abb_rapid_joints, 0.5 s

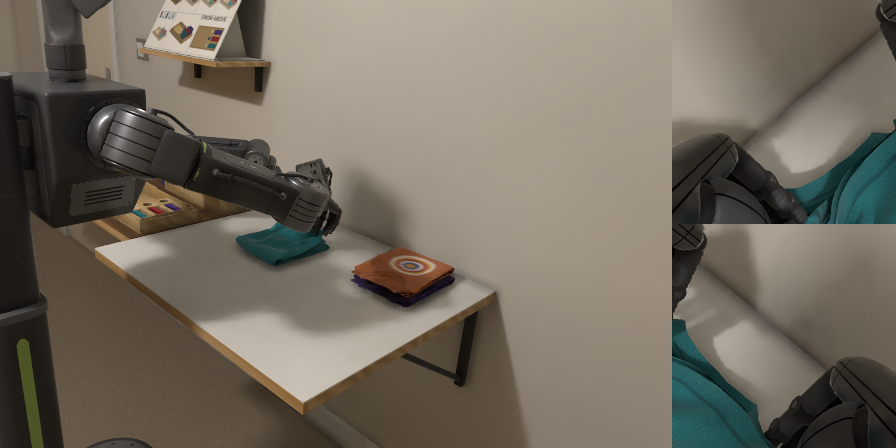R joints 64 23 -74 71 46 -57 49, 646 -68 842, -6 14 -99, 99 10 -5, 0, tips 14 30 105, 19 42 106, 3 43 107, -11 39 103, -23 39 92. L joints 63 20 -70 68 46 -58 45, 653 62 840, -7 -13 -99, -99 11 6, 0, tips 14 -32 104, 18 -44 106, 4 -43 106, -10 -38 102, -24 -40 92. Torso joints 710. Base. Camera -352 -1037 1385, 69 63 -35, 69 -72 7
T_ROB_R: MoveAbsJ [63.9,22.8,-73.9,71.5,46.3,-57.0,49.2], vmax, fine, tool0;
T_ROB_R: g_MoveTo 0.1;
T_ROB_R: Set_thumb [13.6,29.8,104.6];
T_ROB_R: Set_index [18.6,42.3,105.6];
T_ROB_R: Set_middle [3.1,42.7,106.8];
T_ROB_R: Set_ring [-10.6,38.6,102.6];
T_ROB_R: Set_little [-22.9,39.5,91.8];
T_ROB_L: MoveAbsJ [62.5,20.2,-70.4,67.9,45.7,-57.7,45.4], vmax, fine, tool0;
T_ROB_L: g_MoveTo 0.0;
T_ROB_L: Set_thumb [13.8,-32.4,103.8];
T_ROB_L: Set_index [17.9,-43.9,106.0];
T_ROB_L: Set_middle [3.5,-43.4,106.0];
T_ROB_L: Set_ring [-10.4,-38.4,101.8];
T_ROB_L: Set_little [-23.6,-39.9,91.5];
Set_torso [709.8];
Set_base [0.0,0.0,0.0];

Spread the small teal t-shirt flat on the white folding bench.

T_ROB_R: MoveAbsJ [62.8,19.6,-76.0,63.2,47.7,-51.9,46.5], vmax, fine, tool0;
T_ROB_R: g_MoveTo 0.0;
T_ROB_R: Set_thumb [19.1,70.2,78.4];
T_ROB_R: Set_index [13.8,17.1,90.8];
T_ROB_R: Set_middle [4.7,27.2,97.8];
T_ROB_R: Set_ring [-10.5,38.9,102.4];
T_ROB_R: Set_little [-22.8,39.4,91.8];
T_ROB_L: MoveAbsJ [61.0,16.0,-70.5,57.6,46.7,-52.0,40.8], vmax, fine, tool0;
T_ROB_L: Set_thumb [19.3,-69.7,79.0];
T_ROB_L: Set_index [15.1,-18.7,92.0];
T_ROB_L: Set_middle [4.4,-29.3,97.9];
T_ROB_L: Set_ring [-10.4,-38.8,101.7];
T_ROB_L: Set_little [-23.5,-39.8,91.5];
Set_base [0.0,0.1,0.0];
